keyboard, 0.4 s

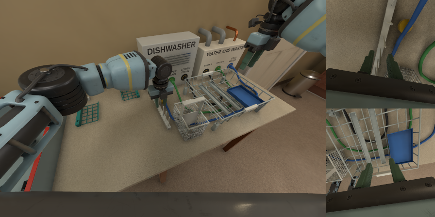R 368 241 453, 0 100 1, 92 0 39, 40. L -13 426 391, -1 100 1, 93 1 38, 31. Base. Camera 501, 0 76 65, 100 0 0

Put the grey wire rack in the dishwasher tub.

L> f31
